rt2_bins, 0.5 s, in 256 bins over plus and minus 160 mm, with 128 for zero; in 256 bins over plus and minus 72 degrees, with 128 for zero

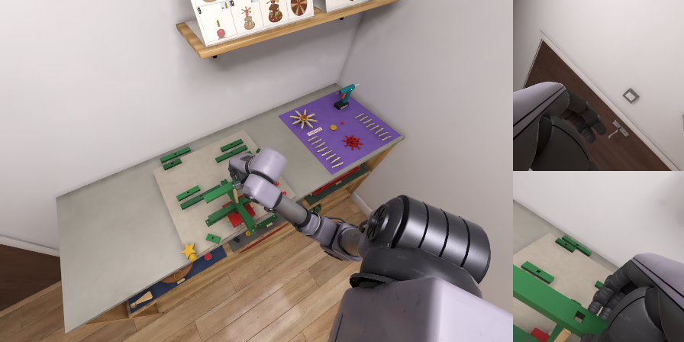R 423 -332 285, 7 12 -99, 89 -45 1, 20, tips 15 27 124, 22 63 125, 5 62 125, -12 43 55, -28 40 51. L 478 295 345, 69 8 -72, -73 12 -68, 42, tips 15 -18 124, 23 -76 125, 5 -75 125, -13 -76 122, -34 -76 109. Base. Head -60 58. Camera 194 -60 894, 27 -46 -84, -87 -50 0

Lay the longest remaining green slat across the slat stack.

0 128 128 115 130 127 128 241 128 128 128 128 128 128 128 128 128 128 128 128 128 128 128 128 128 128 128 128 128 143 128 128 128 128 128 128 128 128 128 128 128 128 128 128 128 128 128 128 128 128
